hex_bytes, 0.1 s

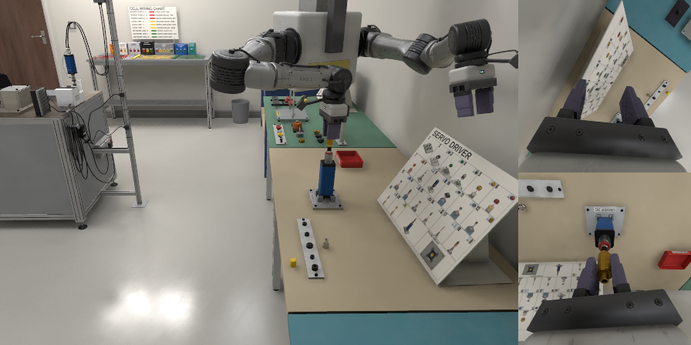R 229 390 1123, 0 100 0, -22 0 98, 21. L 524 245 882, 16 93 -32, -92 2 -40, 55. Base. Camera 633, 0 42 91, 100 0 0

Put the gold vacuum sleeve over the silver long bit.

7FF80084E800800800FEE8008008008008008006A3800800800
